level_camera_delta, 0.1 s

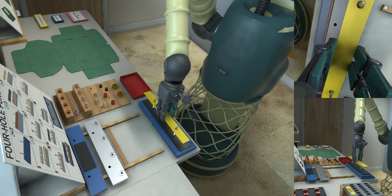R 145 659 590, 0 100 0, -86 0 -50, 31. Base. Camera 756, 8 70 71, 99 -11 0

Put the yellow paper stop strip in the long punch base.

R500514500500500500490
